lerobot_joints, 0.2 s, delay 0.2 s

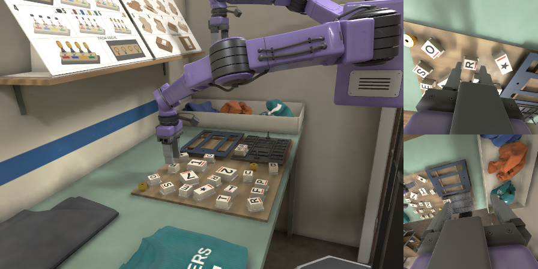R joints 126 28 59 66 -19 -114 67, 597 -215 399, 0 0 -100, 0 -100 0, 94. L joints 85 28 70 62 -60 -80 60, 612 210 64, 0 0 -100, 6 -100 0, 42. Torso joints 793. Base. Camera 118 952 452, 43 -84 -33, -90 -44 -5
{"right_j1.pos": 126.2, "right_j2.pos": 28.0, "right_j3.pos": 59.0, "right_j4.pos": 65.8, "right_j5.pos": -19.3, "right_j6.pos": -113.7, "right_j7.pos": 67.3, "right_grip.pos": 100, "left_j1.pos": 84.7, "left_j2.pos": 28.3, "left_j3.pos": 70.1, "left_j4.pos": 62.5, "left_j5.pos": -60.5, "left_j6.pos": -80.4, "left_j7.pos": 60.0, "left_grip.pos": 44, "t1.pos": 793.4, "forward.pos": 0.0, "left.pos": 0.0, "turn_left.pos": 0.0}

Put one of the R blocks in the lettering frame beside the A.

{"right_j1.pos": 126.2, "right_j2.pos": 28.0, "right_j3.pos": 59.0, "right_j4.pos": 65.8, "right_j5.pos": -19.2, "right_j6.pos": -113.7, "right_j7.pos": 67.3, "right_grip.pos": 100, "left_j1.pos": 83.7, "left_j2.pos": 27.6, "left_j3.pos": 69.9, "left_j4.pos": 61.1, "left_j5.pos": -61.2, "left_j6.pos": -79.1, "left_j7.pos": 59.2, "left_grip.pos": 44, "t1.pos": 793.3, "forward.pos": 0.0, "left.pos": 0.0, "turn_left.pos": 0.0}
